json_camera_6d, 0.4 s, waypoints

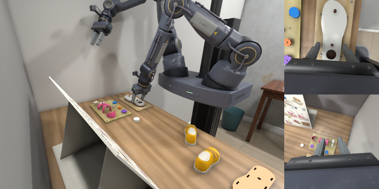R -255 -282 754, -32 93 -16, -84 -21 50, 35. L -28 31 882, -27 73 63, 79 -21 58, 65. Base. Camera 1173, 2 -93 -37
{"right": {"position": [-0.255, -0.282, 0.754], "rotation": [-0.432, -0.293, -0.853, -0.841, -0.210, 0.499], "gripper": 0.035}, "left": {"position": [-0.028, 0.031, 0.882], "rotation": [-0.555, -0.651, 0.518, 0.787, -0.211, 0.579], "gripper": 0.065}, "base": [0.000, 0.000, 0.000]}

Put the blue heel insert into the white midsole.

{"right": {"position": [-0.255, -0.282, 0.754], "rotation": [-0.425, -0.292, -0.857, -0.846, -0.209, 0.490], "gripper": 0.035}, "left": {"position": [-0.071, 0.010, 0.875], "rotation": [-0.643, -0.648, 0.408, 0.684, -0.246, 0.687], "gripper": 0.053}, "base": [0.000, 0.000, 0.000]}
